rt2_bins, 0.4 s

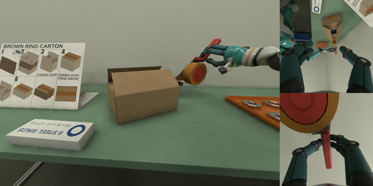R 641 -397 207, 97 25 1, -18 67 72, 15, tips 0 -17 145, 12 15 146, -12 16 146. L 447 242 397, 10 -66 -74, 99 1 13, 70, tips 0 44 145, 12 -43 146, -12 -43 147. Base. Head -8 22. Camera 200 -13 213, 92 -13 -37, -14 -99 0

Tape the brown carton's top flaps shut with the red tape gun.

0 128 127 127 128 128 128 254 128 128 128 128 128 128 128 128 128 128 128 128 128 127 128 112 128 128 128 128 128 128 128 128 128 128 128 128 128 128
